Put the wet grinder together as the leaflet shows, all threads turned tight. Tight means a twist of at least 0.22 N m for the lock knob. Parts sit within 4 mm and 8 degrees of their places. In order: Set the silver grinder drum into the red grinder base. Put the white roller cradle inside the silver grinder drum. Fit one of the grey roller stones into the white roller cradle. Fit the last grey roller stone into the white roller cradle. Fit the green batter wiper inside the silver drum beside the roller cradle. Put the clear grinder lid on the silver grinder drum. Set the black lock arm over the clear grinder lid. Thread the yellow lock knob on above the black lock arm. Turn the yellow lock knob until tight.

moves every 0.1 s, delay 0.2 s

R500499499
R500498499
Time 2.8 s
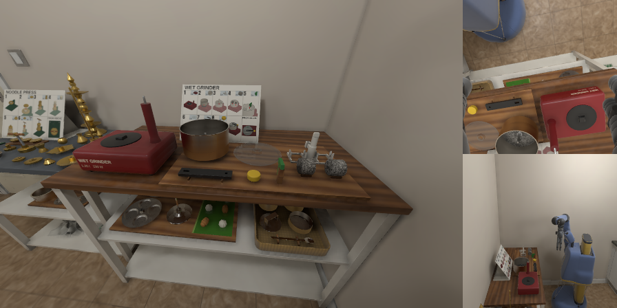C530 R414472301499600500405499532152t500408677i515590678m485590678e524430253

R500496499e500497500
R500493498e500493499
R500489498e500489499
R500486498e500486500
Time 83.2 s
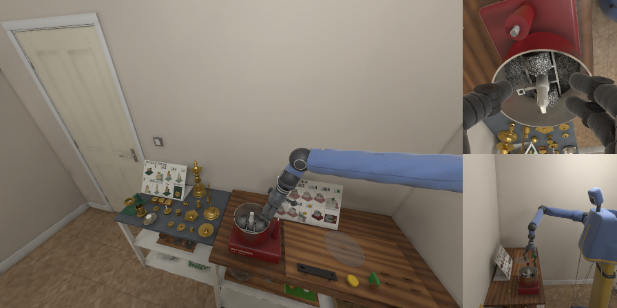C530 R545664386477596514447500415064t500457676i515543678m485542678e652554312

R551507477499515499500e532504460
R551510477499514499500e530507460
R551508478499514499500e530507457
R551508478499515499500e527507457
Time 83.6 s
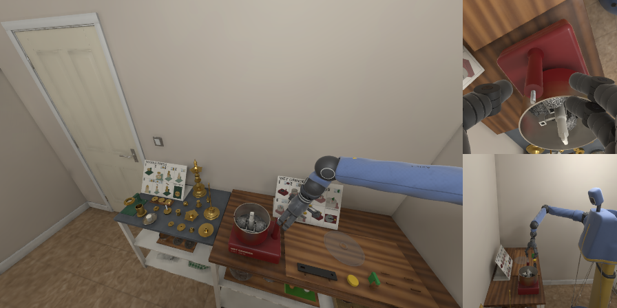C530 R570666376481597518428499430064t500456676i515543678m485542678e667555296

R550510477499515499500e525508457
R551508478500515499500e523506456
R551507478500515499500e521503456
R551510476499514499500
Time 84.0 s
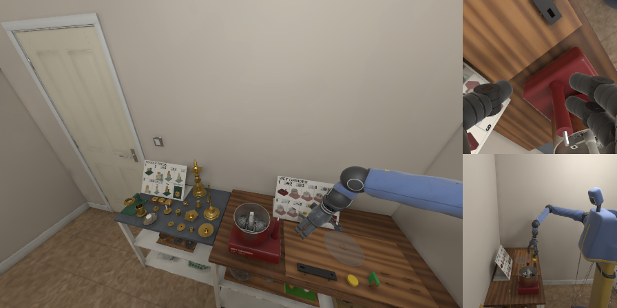C530 R593672368486597520415499447064t500456676i515543678m485542678e678558278

R551506478499514499500
R550509478499515499500
R550510478499515499500e514504459
R550510478499515499500e512503460
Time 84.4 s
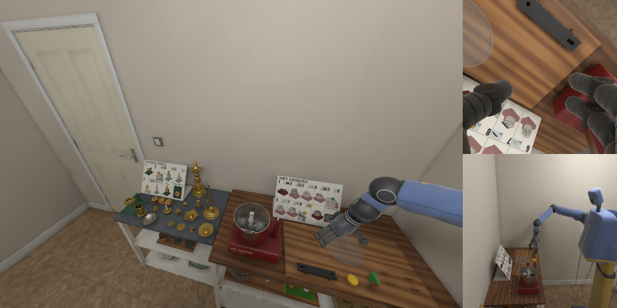C530 R615675359491597522406499466064t500456676i515543678m485542678e687559259

R551510478500515499500e510504459
R550513478500515499500e508506462
R549515478500515499500
R548518479499514499500
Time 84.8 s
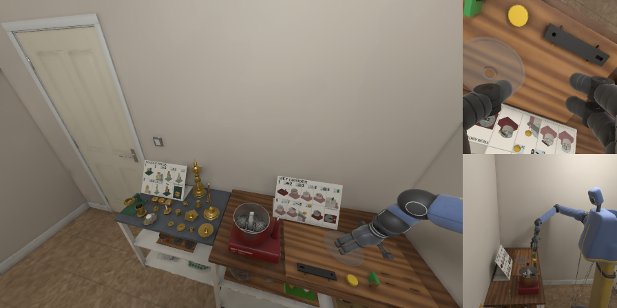C530 R637680350496597523401499487064t500456676i515543678m485542678e692561243

R547521480499514499500
R542527482499514499500
R535531484500513499500e501510486
R523531489500510499500e500508496
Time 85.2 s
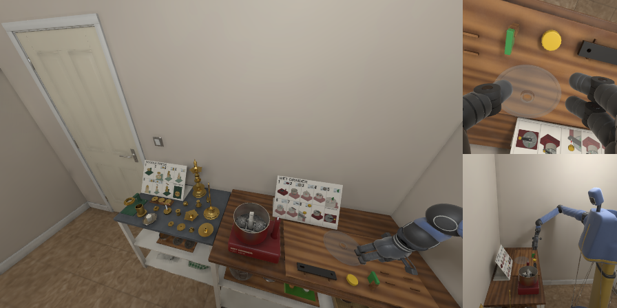C530 R658688342501598522400499508064t500456676i515543678m485542678e694564230

R512528494
R504517497500502499500
hold
hold
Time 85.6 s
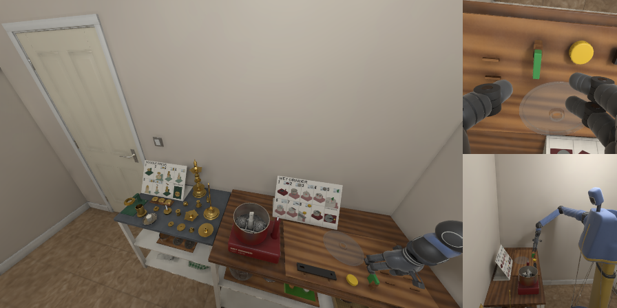C530 R669701338504598521402499522064t500456676i515543678m485542678e694568227

R498498499
R498500499t500504500i500496500m500496500
R499509500501500500500t500512500i500488500m500488500
R499519501
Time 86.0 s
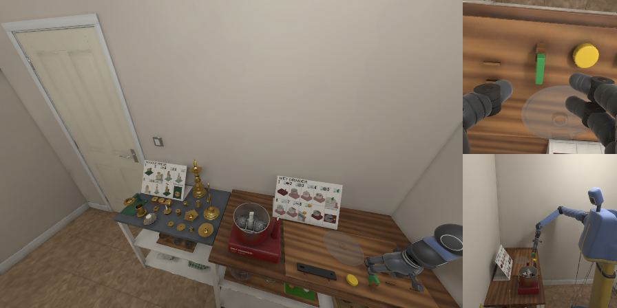C530 R670703337505598521403500522064t500456676i515543678m485542678e694569227

R499524499501501500500t500506500i500494500m500494500
R499521500t500508498i500495499m500494499
R499517499t500503500i500498500m500497500
R498512500t500507498i500495499m500494499
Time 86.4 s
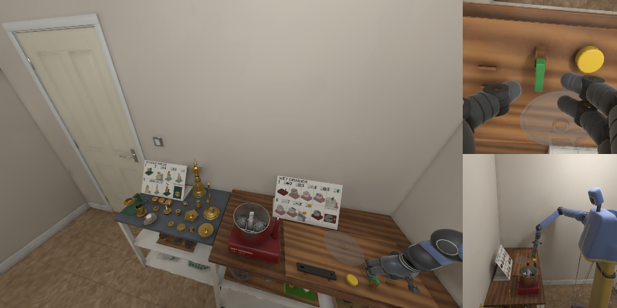C530 R670708338505598522403500522044t500467676i515533678m485533678e694572228

R498510499t500517495i500486497m500486496
R499508499t500501500i500499500m500499500
Rt500494503i500502502
R499500499
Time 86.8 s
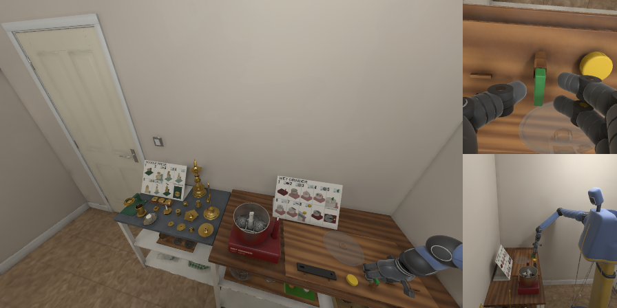C530 R670717337505597522403500523027t500476674i515527677m485525677e693575230

Ri500502501m500504501
Rt500498500m500502501
Rt500505500i500495500m500497501
Ri500495500m500496500
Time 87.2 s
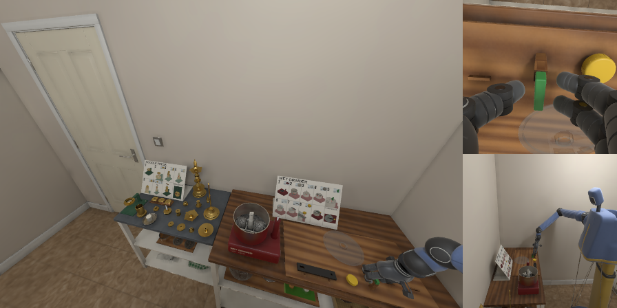C530 R670718337505597522403500523035t500471677i515528678m485528678e693576230

Rt500505500i500495500m500495500
Rt500506500i500495500m500495500
Rt500505500i500495500m500495500
Rt500505500i500495500m500495500
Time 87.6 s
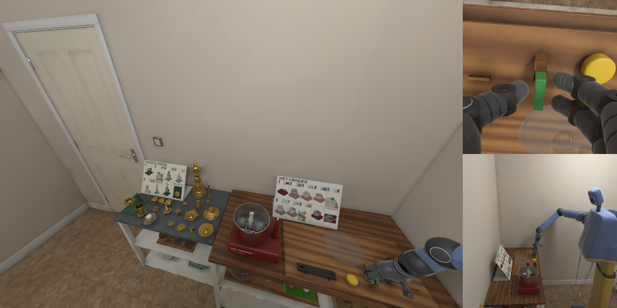C530 R670718337505597522403500523026t500476677i515523678m485524678e693576230

Rt500505500i500495500m500495500
Rt500505500i500495500m500495500
Rt500505500i500495500m500495500
Rt500505500i500495500m500495500
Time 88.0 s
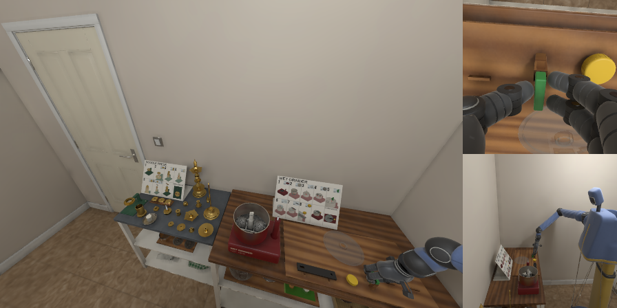C530 R670718337505597522403500523015t500481677i515518678m485519678e693576230

Rt500501499i500499499m500499499
Rt500506497i500495498m500496498
Rt500512494i500491496m500492496
Rt500515493i500488495m500489495
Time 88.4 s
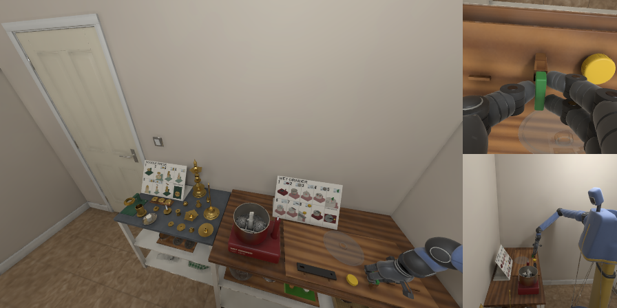C530 R670718337505597522403500523009t500484677i515515678m485516678e693576230

R499497499m500489496
R499491499t500514494
R499484500e501493498
R499479500e501490498
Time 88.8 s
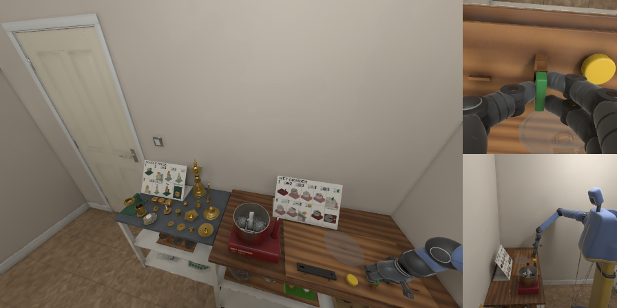C530 R670718337505597522403500523007t500486676i515515678m485515677e693575230

R497476501
R492475503
R486473507
R475473513
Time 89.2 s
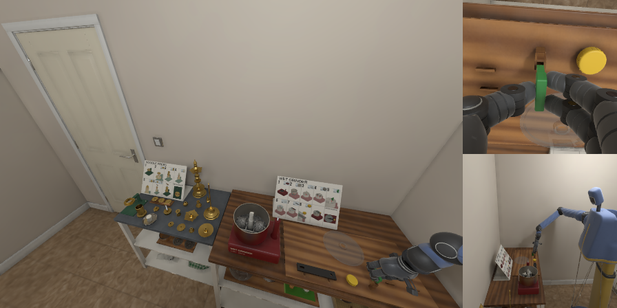C530 R670711337505597522403500523007t500486676i515515678m485515678e694572228

R465473518
R457474522e496494530
R455476523e494494535
R453478524e492494539
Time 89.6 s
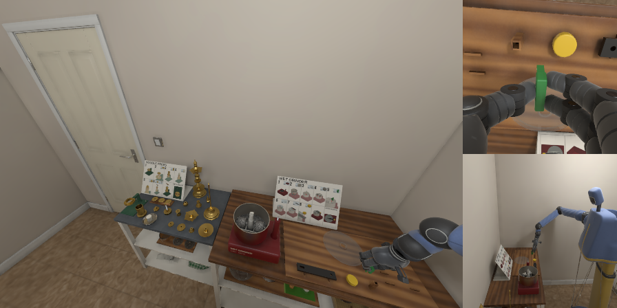C530 R659699344505597523403500523007t500486676i515515678m485515678e693570233

R453478524
R453478524
R453478524
R453477524e485493543
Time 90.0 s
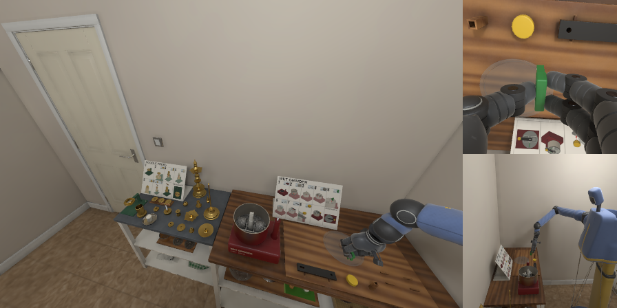C530 R639691353505597522403500523007t500486676i515515678m485515678e690567248

R453478524500500499500e483491545
R453478524e482491544
R453478524e480492543
R453478524e479492542
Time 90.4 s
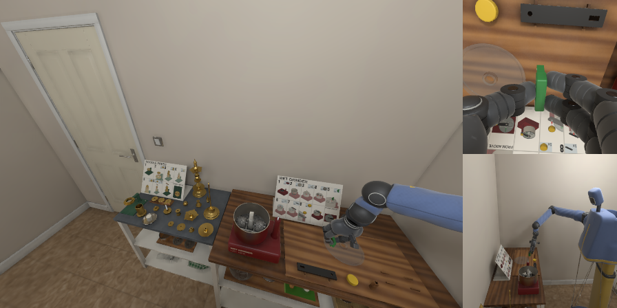C530 R620681363506597523403500523007t500486676i515515678m485515678e684563266

R453478524e477493542
R453477524500501500500e475492542
R453478524e472488542
R453478525e468475543
